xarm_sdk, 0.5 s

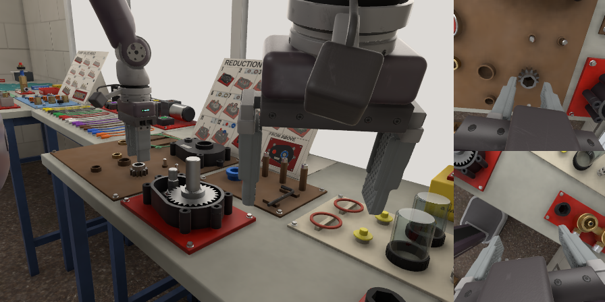R 309 -431 1057, 23 19 -95, 65 -76 0, 94. L 419 81 937, 0 0 -100, -8 -100 0, 43. Base. Camera 82 -561 1168, 66 69 -30, 73 -69 3
right.set_servo_cartesian([308.8, -430.9, 1056.9, 179.9, -17.4, 40.8])
right.set_gripper_position(850)
left.set_servo_cartesian([419.3, 81.5, 937.0, 180.0, 0.0, -4.4])
left.set_gripper_position(386)
base.move(0.0, 0.0, 0.0)

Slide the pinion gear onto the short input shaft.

right.set_servo_cartesian([308.6, -430.8, 1056.9, 179.9, -17.4, 40.8])
left.set_servo_cartesian([419.3, 81.4, 912.6, 180.0, -0.1, -4.4])
base.move(0.0, 0.2, 0.0)
